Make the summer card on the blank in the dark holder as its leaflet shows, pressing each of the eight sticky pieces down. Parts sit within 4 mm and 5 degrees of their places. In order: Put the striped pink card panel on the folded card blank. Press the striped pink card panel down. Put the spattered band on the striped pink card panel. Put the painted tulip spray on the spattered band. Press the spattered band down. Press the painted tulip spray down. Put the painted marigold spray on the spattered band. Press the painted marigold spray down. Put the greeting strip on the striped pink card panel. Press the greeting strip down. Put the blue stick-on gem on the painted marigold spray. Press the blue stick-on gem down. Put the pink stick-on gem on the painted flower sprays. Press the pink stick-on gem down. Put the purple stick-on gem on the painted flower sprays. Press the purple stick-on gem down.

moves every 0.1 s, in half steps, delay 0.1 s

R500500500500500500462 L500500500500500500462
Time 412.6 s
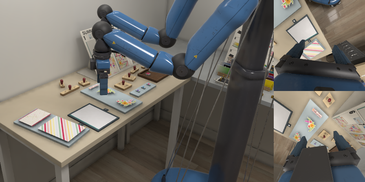C529 R469657626500600500480500598094e544622614 L475649528500600500520500402094e549615513

R503504491500498500500 L503504497500502500500
R507514482500494500500 L506512491500506500500
R511516463500488500500 L508516483500510500500
R516510443500482500500 L512514476500516500500
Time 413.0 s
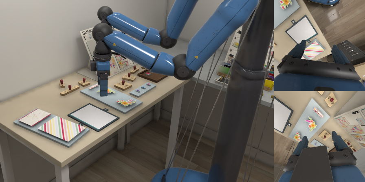C529 R470659621500600500475500597070e546623613 L476651526500600500516500401074e551615512

R523506425500476500500 L518514464500524500500
R527508412500470500500 L521514456500528500500
R528510405500468500500 L526514450500532500500
R528514405500470500500 L528516446500536500500
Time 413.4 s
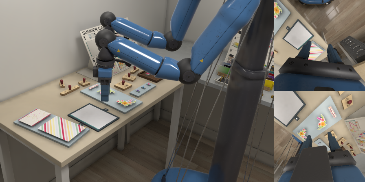C529 R475661602500600501455499589056e552625608 L480655517500600500495500400056e556618508

R528516405497470500500 L529520442500538500500
R528516405497468500500 L529522442500540500500
R526516405500468500500 L527524443500540500500
R528518405499468499500 L529526442500538500500
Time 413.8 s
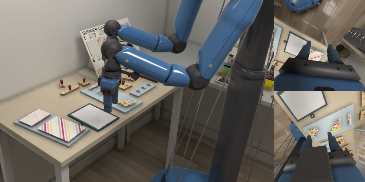C529 R482665581500600501435499576056e556625604 L486660504500600501465501406056e564622504

R528518405499470499500 L529524442499538501500
R527518403499470501500 L530524443497538500500
R528516405497468500500 L529524444499538499500
R528516405499468499500 L527524443500540500500
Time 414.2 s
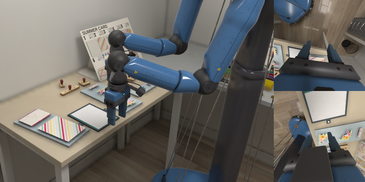C529 R488669560500600500418500558056e556625600 L493665491500600500439500421056e570624501

R527516403500470500500 L527524443500540500500
R527516403499470501500 L529526442500538500500
R526516405497468500500 L529526442499538501500
R526516405499468499500 L530524443497538500500
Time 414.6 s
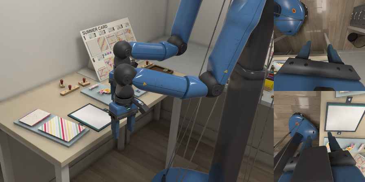C529 R494673538500600500407499536056e553623592 L499671478500600501418500442056e576625499

R528516405499470499500 L529524444499538499500
R528516405499470499500 L527524443500540500500
R526516405499468501500 L526524444499538501500
R526516405499468501500 L525522449499534501500
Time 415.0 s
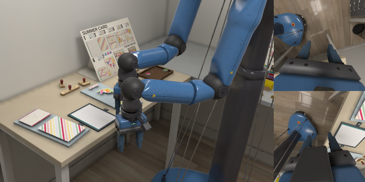C529 R501677517500600501401500513056e550619580 L506676465500600500405500469056e579625497

R524516412499472499500 L523518456500530500500
R522512423499476499500 L519514466499524499500
R518508442497480500500 L512510476499516499500
R512506462499486501500 L508506483500512500500
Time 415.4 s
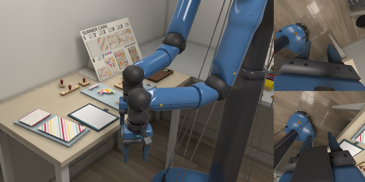C529 R506680500500600500400500493056e547613568 L510680457500600500401500487056e580625496

R505502480 L504502490
R501500493499498499500
hold
hold
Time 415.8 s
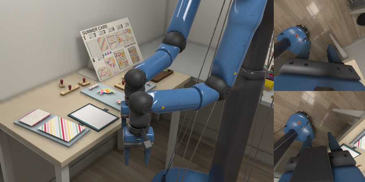C529 R506681497500600500400500490056e547611565 L510680456500600500400500490056e580625495

hold
B502501496
B506503487
B512507475
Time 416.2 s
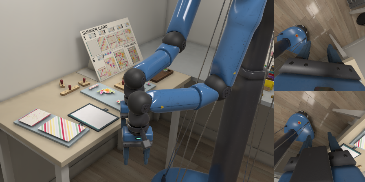C529 R505680498500600500400500492056e546611566 L508680457500600500400500492056e577625495

L497502500 B518510464
R494502497500500500500 B524512453
B528514444
B531515437
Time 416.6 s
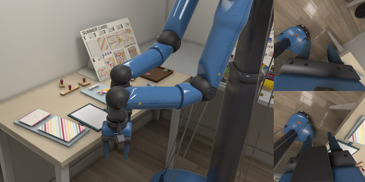C529 R488680506500600500400500506056e538611567 L485680464500600500400500506056e560625492

B534516432
B535517429
B535517429
B534516431
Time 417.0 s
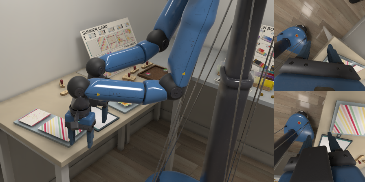C529 R464681522500600500404500527056e527611571 L453680482500600500404500527056e532625494

B532515435
B528514442
R503498503 B524512451
B519510461
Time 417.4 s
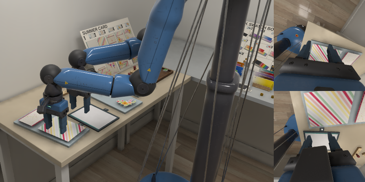C529 R447681540500600500410500544056e518611576 L429681502500600500410500544056e509625499

B513507472
B507504485
hold
hold
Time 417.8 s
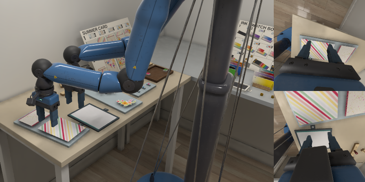C529 R443681546500600500413500549056e516611578 L423681509500600500413500549056e503625502

hold
hold
hold
hold
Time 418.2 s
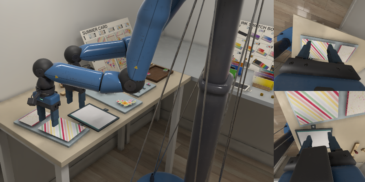C529 R444680545500600500413500549056e516611578 L424680509500600500413500549056e503625502

R500504500 L500504500
R501516499e500516500 L501516499e500516500
R501530499e500534500 L503530500e500534500
R500538500e500542500 L500538500e500542500
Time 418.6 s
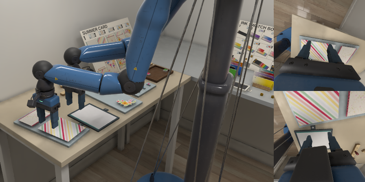C529 R444685545500600500413500549056e516615578 L424684509500600500413500549056e503629502

R499536501e500540500 L499536501e500540500
R499528501e500530500 L499528501e500530500
L500512500
hold
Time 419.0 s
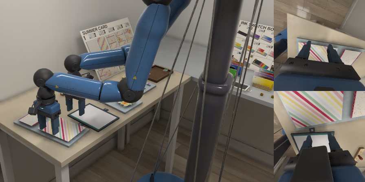C529 R444690545500600500413500549056e516621578 L423690509500600500413500549056e503635502

hold
hold
hold
R496510496 L496510496
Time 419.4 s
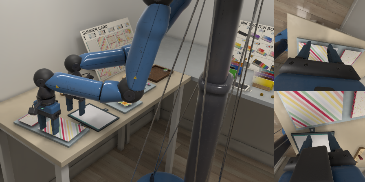C529 R444690545500600500413500549056e516621578 L424690509500600500413500549056e503635502

R491520492500498500500 L493520493500498500500
R493526493 L494524494
R497530497 L499526499
R500536500 L503528503
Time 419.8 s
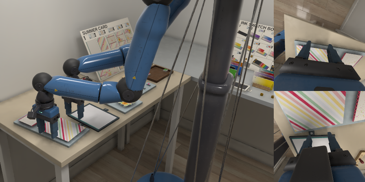C529 R442696544500600500412500548056e513619577 L422696508500600500412500548056e502635502

R501534501 L506524506
R500520500 L507514510
R500506500 L509504514
L509500514
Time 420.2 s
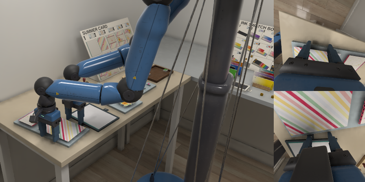C529 R442701544500600500412500548056e512617576 L423699510500600500412500548056e503635502

L509500514500500500500
R500492500 L504498510
R500486497
R496490490
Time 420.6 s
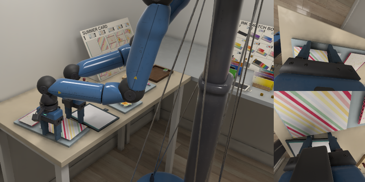C529 R442699544500600500413500548056e512618576 L425699512500600500412500548056e504635502

R493496485
R494498489
R496498493
hold
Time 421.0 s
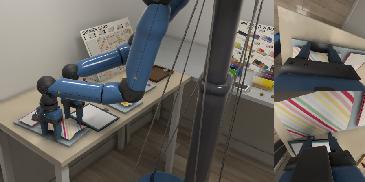C529 R441699542500600500413500549056e510616575 L424699512500600500412500548056e504635502

hold
hold
hold
R501490501 L503490503
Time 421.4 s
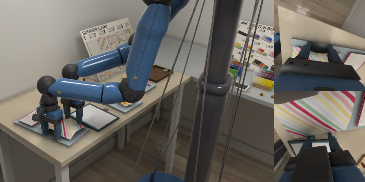C529 R441699542500600500412500548056e510616575 L425699512500600500412500548056e504635502

R506480506 L507480507
R516474515500502500500 L517474517500502500500
R530474526500504500500 L527474529500504500500
R547484540500506500500 L539484546500508500500
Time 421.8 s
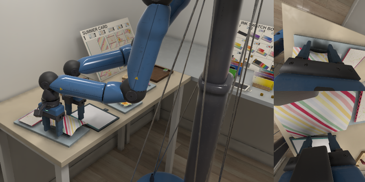C529 R446693546500600500413500550056e517621578 L429694517500600500413500550056e507636503

R560496553500510500500 L549494559500510500500
R564500557500510500500 L553498563501510499500
R564500557500510500500 L555500564501510499500
R563504556501510499500 L552504562500510500500
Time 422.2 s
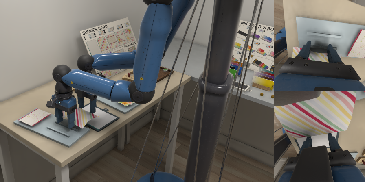C529 R460693559499600500418500557056e533631587 L441693531500600499418500557056e514637502

R559510552501510499500 L550508557500508500500
R550518546 L545514549501506499500
R540524539499504499500 L537522539
R527522526 L526520528
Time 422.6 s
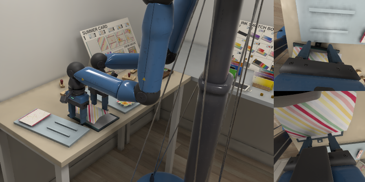C529 R470696568500600500420500560056e545635593 L449696540500600499420500560056e519637501

R517514517 L517514517
R509508508 L507508507
hold
hold
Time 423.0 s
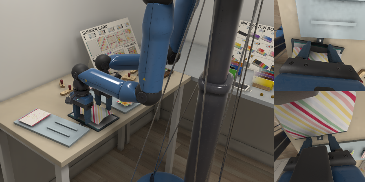C529 R472699570500600500420501560056e548635595 L451699542500600499420500560056e519637501

hold
R503508497 L504506499
R506514494 L508514497
R506514494 L506514497
